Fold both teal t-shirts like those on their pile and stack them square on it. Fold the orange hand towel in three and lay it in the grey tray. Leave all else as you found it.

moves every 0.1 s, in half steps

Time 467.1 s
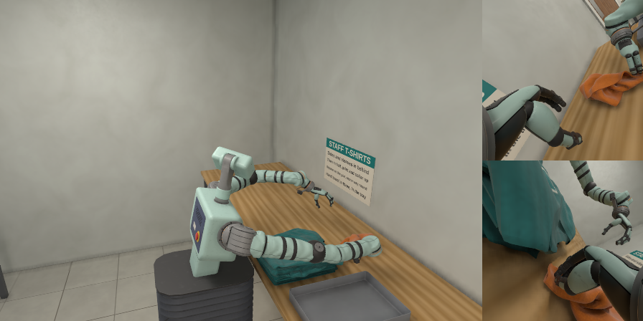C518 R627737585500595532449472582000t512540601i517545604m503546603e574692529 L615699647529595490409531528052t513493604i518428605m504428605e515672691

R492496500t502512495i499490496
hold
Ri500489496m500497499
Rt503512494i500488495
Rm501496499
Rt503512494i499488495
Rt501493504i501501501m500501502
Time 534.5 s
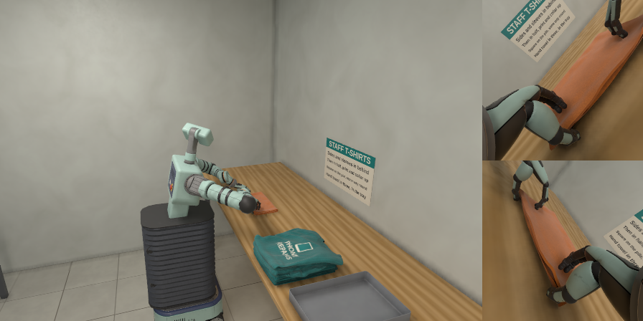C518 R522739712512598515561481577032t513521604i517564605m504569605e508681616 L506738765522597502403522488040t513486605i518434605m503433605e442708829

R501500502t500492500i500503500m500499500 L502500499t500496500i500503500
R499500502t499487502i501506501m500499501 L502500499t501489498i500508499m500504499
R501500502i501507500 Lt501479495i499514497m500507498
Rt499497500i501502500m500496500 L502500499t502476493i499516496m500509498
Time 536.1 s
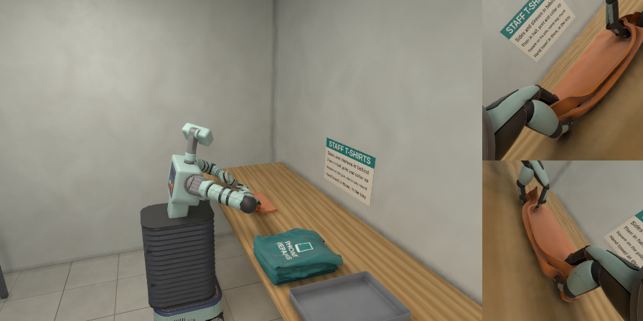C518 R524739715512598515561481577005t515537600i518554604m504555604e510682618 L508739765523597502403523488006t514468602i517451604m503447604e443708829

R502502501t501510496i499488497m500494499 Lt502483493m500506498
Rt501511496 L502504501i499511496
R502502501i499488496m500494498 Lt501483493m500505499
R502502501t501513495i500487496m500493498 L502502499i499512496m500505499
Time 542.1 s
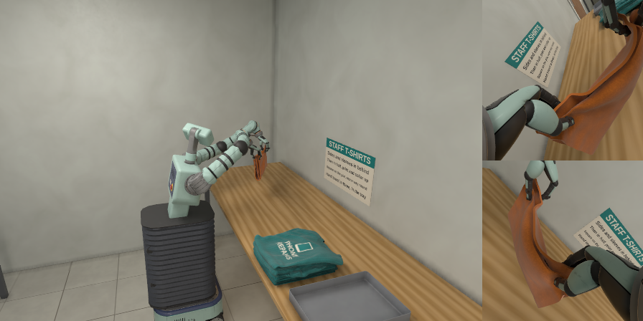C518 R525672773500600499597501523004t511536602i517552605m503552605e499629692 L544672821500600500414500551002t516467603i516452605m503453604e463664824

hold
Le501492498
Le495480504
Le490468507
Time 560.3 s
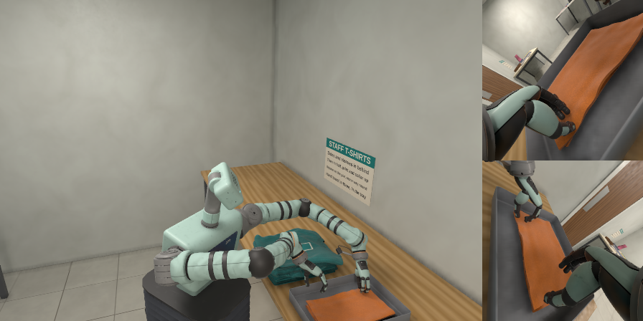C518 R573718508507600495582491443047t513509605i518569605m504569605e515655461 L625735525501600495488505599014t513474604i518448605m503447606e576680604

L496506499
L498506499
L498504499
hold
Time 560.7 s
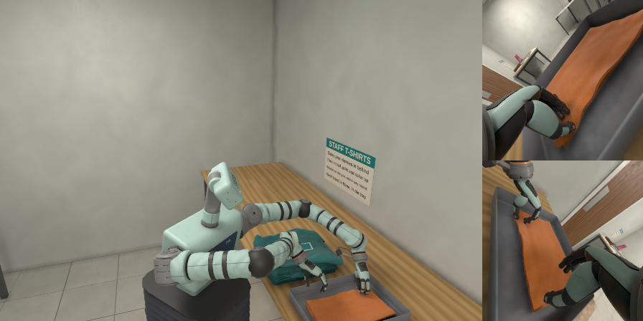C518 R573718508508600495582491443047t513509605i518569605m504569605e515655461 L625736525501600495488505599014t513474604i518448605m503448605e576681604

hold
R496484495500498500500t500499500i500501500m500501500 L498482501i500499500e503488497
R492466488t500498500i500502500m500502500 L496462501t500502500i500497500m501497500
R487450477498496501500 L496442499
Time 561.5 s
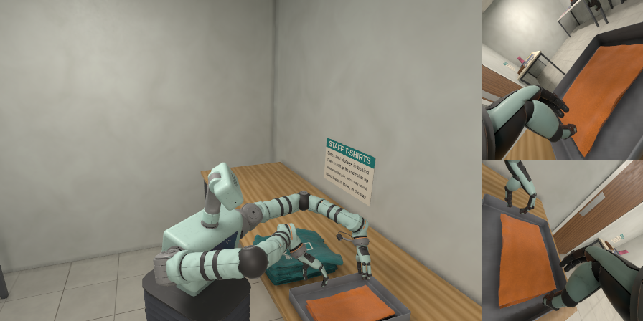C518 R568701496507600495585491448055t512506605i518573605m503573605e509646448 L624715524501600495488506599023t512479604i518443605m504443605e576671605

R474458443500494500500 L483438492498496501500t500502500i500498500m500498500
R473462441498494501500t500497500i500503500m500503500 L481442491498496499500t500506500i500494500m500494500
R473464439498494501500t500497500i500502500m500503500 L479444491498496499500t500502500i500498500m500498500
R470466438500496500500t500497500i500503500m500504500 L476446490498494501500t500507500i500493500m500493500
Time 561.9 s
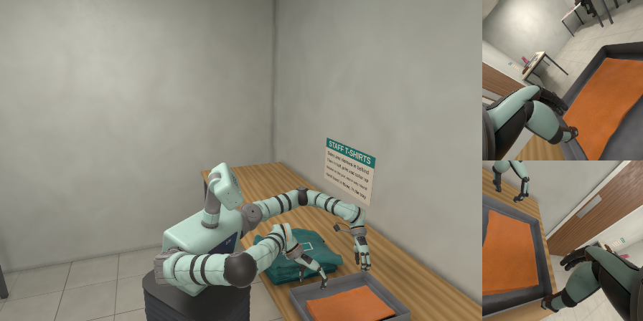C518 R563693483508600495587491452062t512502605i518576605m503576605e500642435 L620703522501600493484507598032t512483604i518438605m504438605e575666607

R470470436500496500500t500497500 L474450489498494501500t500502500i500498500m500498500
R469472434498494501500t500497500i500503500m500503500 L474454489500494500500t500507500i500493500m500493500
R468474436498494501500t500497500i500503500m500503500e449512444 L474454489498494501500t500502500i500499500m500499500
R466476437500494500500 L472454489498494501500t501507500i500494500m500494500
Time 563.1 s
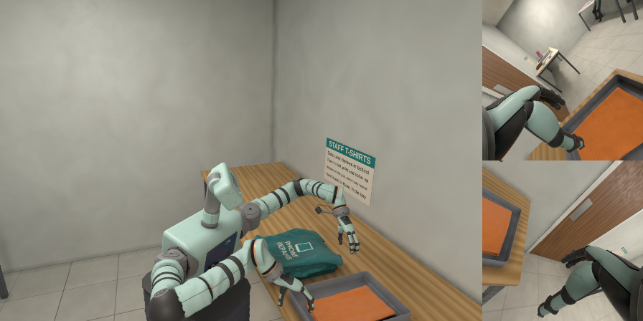C518 R540680440512599496594488468077t512495605i518584605m503584605e457647404 L601677515504599489467511594063t513498604i518423606m504423606e571655609

R456484439500492500500t500499500i500501500 L459466488498490501500t500503500i500498500m500497500
R456486439499492498500m500501500 L459470488498490499500t500507500i500493500m500493500
R457488443499492498500 L459472488498490499500t500503500i500497500m500497500
R465492458500494500500 L466478491498492501500t500504500i500496500m500496500
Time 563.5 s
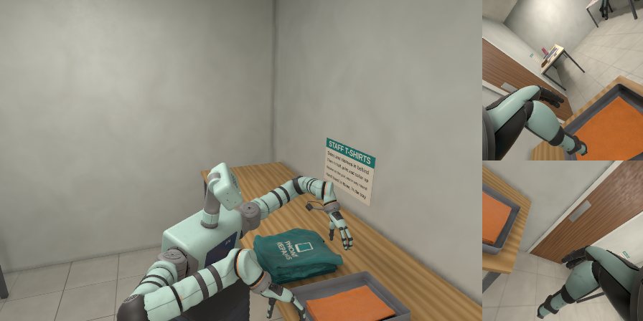C518 R531677427513599497595486474079t512494604i518585605m503585605e439649402 L592671512506599488460513591075t512504605i518416606m504417606e571652609

R476494473500496500500 L478486494498494501500
R490496486 L489494499t500502500
R497498497
hold
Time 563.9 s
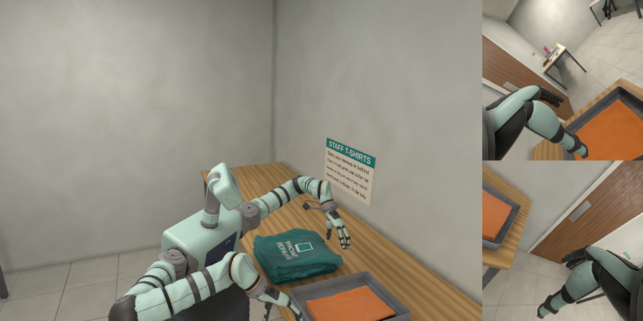C518 R529677424513599497596486475079t512494604i518585605m503585605e434649402 L591670511506599488458514590079t512507604i518415606m504415606e571651608

hold
hold
L498496501
hold
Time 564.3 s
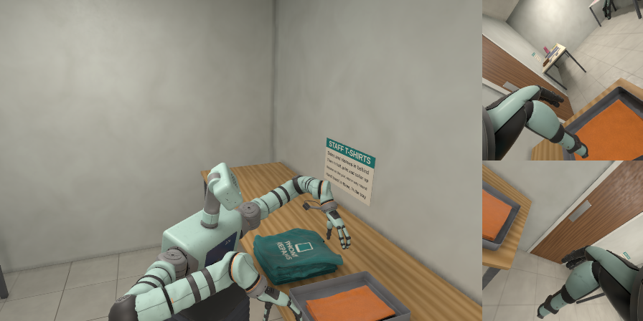C518 R529677425513599497596487475079t512494604i518585605m503585605e434649402 L591670511506599488458514590079t512507604i518415606m504415606e571651608

R499498502
hold
hold
hold
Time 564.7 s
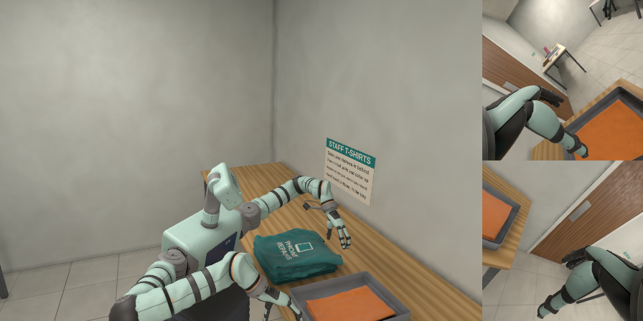C518 R529677425513599497596487475079t512494604i518585605m503585605e434649402 L591670511506599488458514590079t512507604i518415606m504415606e571651608

done
